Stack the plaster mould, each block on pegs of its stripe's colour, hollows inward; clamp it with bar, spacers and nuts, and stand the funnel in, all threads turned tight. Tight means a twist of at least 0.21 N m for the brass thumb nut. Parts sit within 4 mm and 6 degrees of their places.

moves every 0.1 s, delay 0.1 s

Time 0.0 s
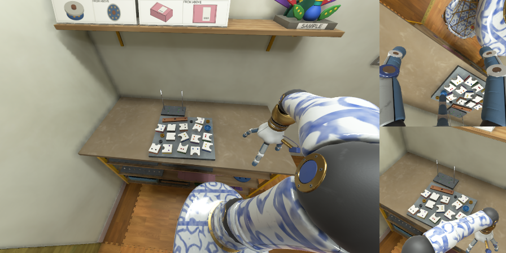C549 R574621323500600500400500501142t500418647i571541647m429541647e537531256

hold
R500497500
R500490500e500491500
R500482500e500482500
R500479500e500477501
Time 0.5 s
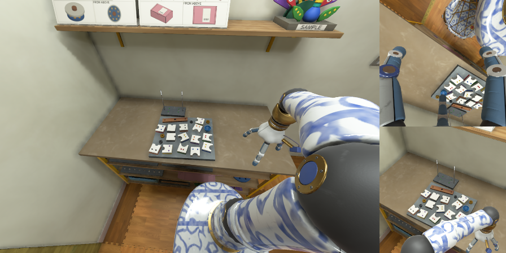C549 R574620323500600500400500501142t500418647i571541647m429541647e537532255

R500483500e500480501
R500490500e501488501
hold
hold
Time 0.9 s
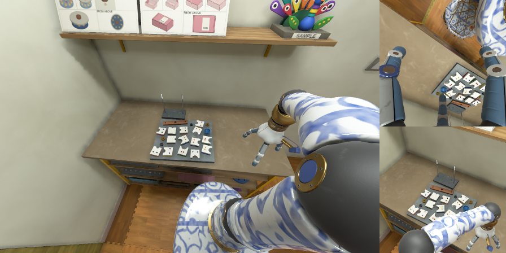C549 R574621323500600500400500501142t500418647i571541647m429541647e537531256

hold
hold
hold
B502505499
B506513498
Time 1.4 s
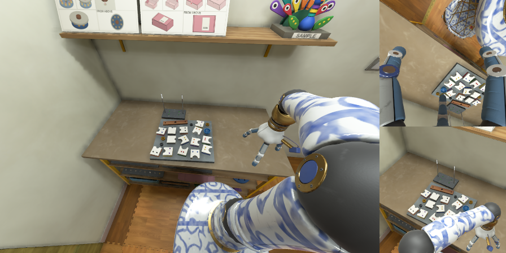C549 R574621323500600500400500501142t500418647i571541647m429541647e537531255

B510523497
B513532497
B516540496
B519546494
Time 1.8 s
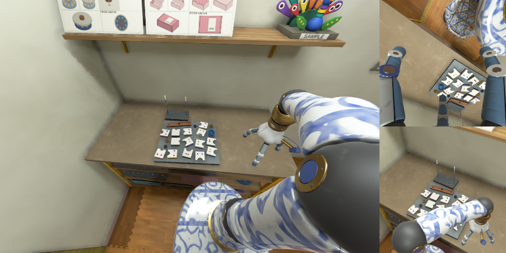C549 R574621323500600500400500501142t500418647i571541647m429541647e539531255

B522552493
B525558493
B526561493
B527563493
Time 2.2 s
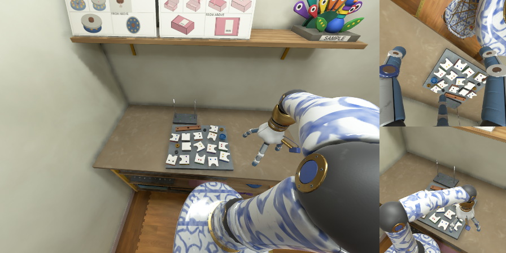C549 R574621323500600500400500501142t500418647i571541647m429541647e541531254

B527564492
B527564492
B527564492
B526560493
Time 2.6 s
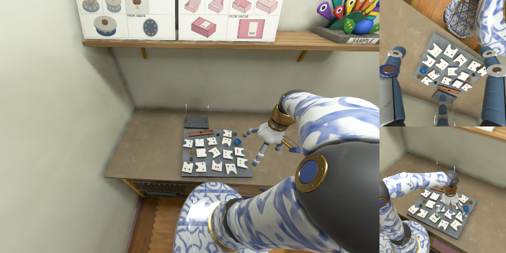C549 R574621323500600500400500501142t500418647i571541647m429541647e541531254

B524556493
B522551494
B518545495
B515537496
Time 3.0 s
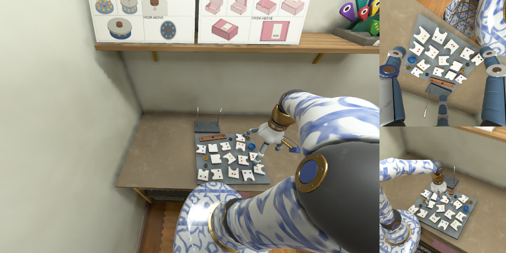C549 R574621323500600500400500501142t500418647i571541647m429541647e540531254

B512529496
B509521497
B505511498
hold
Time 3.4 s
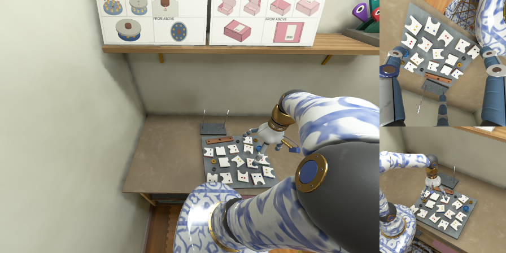C549 R574621323500600499400500501142t500418647i571541647m429541647e538531255

hold
hold
hold
hold
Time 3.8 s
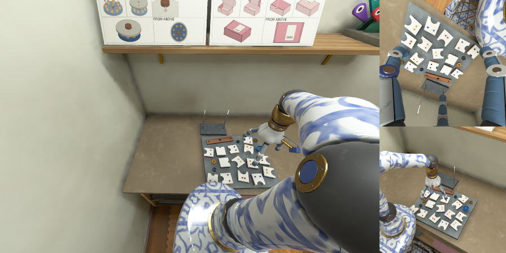C549 R574621323500600500400500501142t500418647i571541647m429541647e537531255

hold
R506507503500502501500t500505500i496498500m504498500
R512516506499504501500t500510500i491495500m509495500
R521528511498507502500t500511500i490494500m510494500
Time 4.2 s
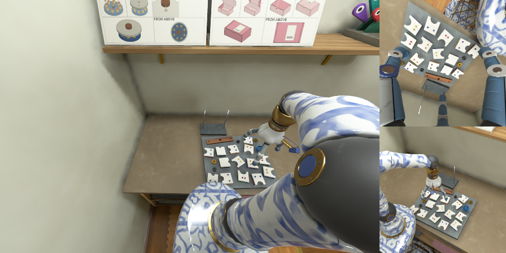C549 R575623324499600499400499503142t500421647i568539647m432539647e538531257

R527537514498509503500t500510500i491495500m509495500
R531542516498511503500t500507500i491495500m509495500
R532542517498511502500t500506500i491495500m509495500
R532543517498511502500t500505500i491495500m509495500
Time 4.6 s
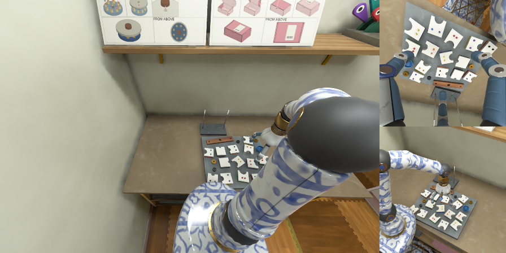C549 R586638329494600496401495516115t500434647i556532647m444532647e545533274

R532544517498511502500t500506500i491495500m509495500
R532544517498512502500t500507500i491494500m509494500
R531543516498512502500t500508500i491494500m509494500
R530541516498511502500t500508500i490494500m510494500
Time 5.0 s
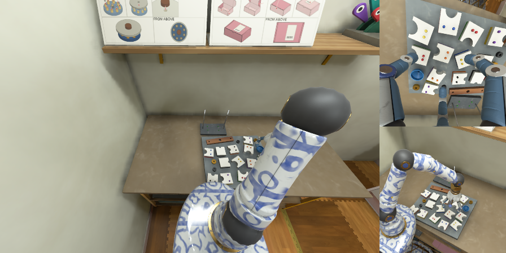C549 R599657337489599493406492533093t500442647i545526647m455526647e558542295

R528537515498509501500t500508500i490494500m510494500
R522529511498507501500t500508500i489494500m511494500
R514519507499505500500t500508500i495498500m505498500
R507509504500503500500t500511500i495497500m505497500
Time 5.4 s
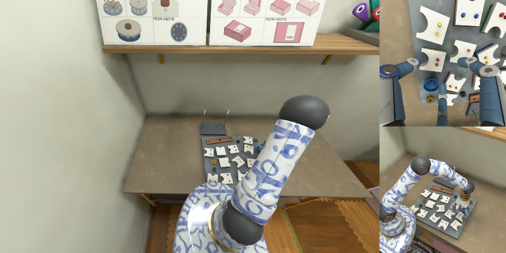C549 R610671342485598490411491544068t500452647i534519647m466519647e570555308

Rt500512499i497498499m504498499
R500500500t500503499i494497498m506497498
Rt500511497i483490494m517490494
R500500500501500500500t500504500i499500500m500500501
